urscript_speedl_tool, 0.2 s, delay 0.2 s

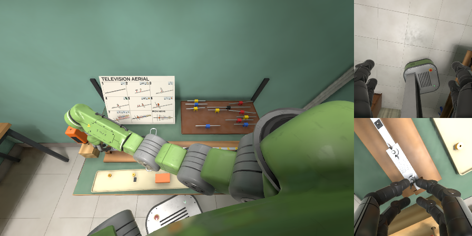R -357 670 299, 0 100 0, -49 0 -87, 9, tips 19 -12 146, 18 13 147, -18 13 147, -18 -13 147. L -483 626 -311, 0 100 0, -15 0 99, 126, tips 18 74 147, 18 -74 147, -18 -74 147, -18 74 147. Base. Head -25 55. Camera 760, 0 82 57, 100 0 0

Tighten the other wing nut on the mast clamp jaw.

speedl(in_tool([0.011, 0.036, 0.001, 0.00, -0.01, -2.17]), a=5) # right
rq_move(235) # right
set_thumb([0.000, 0.000, 0.000]) # right
set_index([0.000, 0.000, 0.000]) # right
set_middle([0.000, 0.000, 0.000]) # right
set_ring([0.000, 0.000, 0.000]) # right
speedl(in_tool([0.000, 0.000, 0.000, 0.00, 0.00, 0.00]), a=5) # left
rq_move(0) # left
set_thumb([0.000, 0.000, 0.000]) # left
set_index([0.000, 0.000, 0.000]) # left
set_middle([0.000, 0.000, 0.000]) # left
set_ring([0.000, 0.000, 0.000]) # left
set_base([0.000, 0.000, 0.00])
set_head([0.00, 0.00])
